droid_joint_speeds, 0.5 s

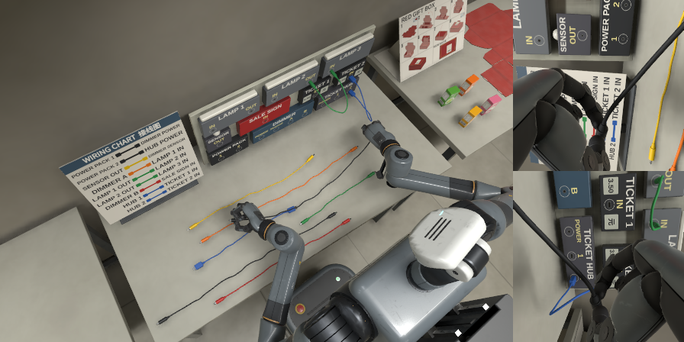R joints -23 63 -14 131 -24 -60 36, 474 -408 141, 34 -70 -63, 94 25 23, 0, tips 16 34 107, 25 56 109, 6 45 63, -14 42 56. L joints -1 36 -41 127 -38 -76 19, 496 216 133, 43 65 -62, -90 38 -21, 0, tips 16 -34 108, 25 -55 110, 6 -45 64, -14 -43 56. Torso joints 641. Base. Camera 155 367 1279, 35 -25 -90, -58 -81 0

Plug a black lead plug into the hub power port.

[-0.33, 0.10, 0.26, 0.02, -0.04, 0.35, 0.08, 1.00, -0.002, -0.014, 0.006, 0.000, 0.012, 0.008, 0.000, 0.000, 0.000, 0.000, 0.002, 0.000, -0.07, 0.06, -0.01, 0.09, -0.02, 0.04, -0.01, 1.00, 0.000, 0.004, 0.002, 0.002, -0.004, 0.002, 0.000, -0.001, -0.003, 0.000, 0.000, 0.000, 0.001, 0.000, 0.000, -0.002]
